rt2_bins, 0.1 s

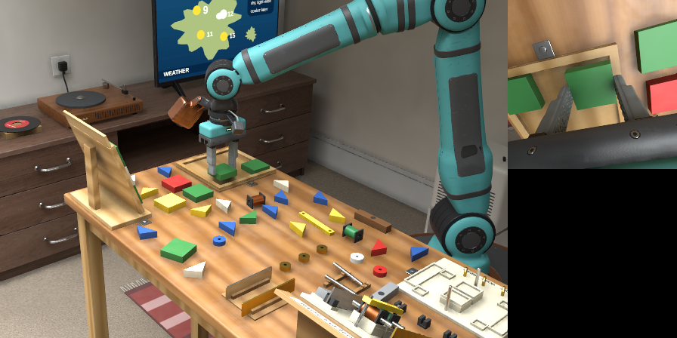R 604 -332 45, 0 1 -100, 99 13 0, 52. Base. Camera 1343 897 702, -51 -75 -42, -83 55 3

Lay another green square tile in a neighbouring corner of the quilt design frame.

0 128 128 126 128 128 128 157 128 128 128
